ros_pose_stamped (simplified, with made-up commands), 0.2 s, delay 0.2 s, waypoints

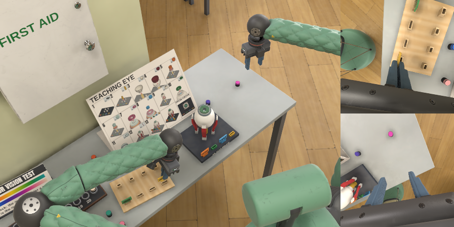R 766 -325 240, -1 0 -100, -1 -100 0, 51. L 501 212 102, -4 22 -97, 99 13 -1, 3. Base. Camera -231 373 1418, 60 -18 -78, -38 -92 -8
right_pose: {position: {x: 0.7657, y: -0.3251, z: 0.2402}, orientation: {x: 1.000, y: -0.003, z: -0.003, w: 0.000}}
right_gripper: {position: 0.0511}
left_pose: {position: {x: 0.5014, y: 0.2118, z: 0.1018}, orientation: {x: -0.654, y: -0.748, z: -0.070, w: 0.087}}
left_gripper: {position: 0.0028}
base: {forward: 0.0000, left: 0.0000, turn_left: 0.000}

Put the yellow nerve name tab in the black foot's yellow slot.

right_pose: {position: {x: 0.7654, y: -0.3251, z: 0.2406}, orientation: {x: 1.000, y: -0.003, z: -0.005, w: -0.001}}
left_pose: {position: {x: 0.5021, y: 0.1100, z: 0.1045}, orientation: {x: -0.664, y: -0.740, z: -0.069, w: 0.083}}
left_gripper: {position: 0.0000}
base: {forward: 0.0000, left: 0.0000, turn_left: -0.001}
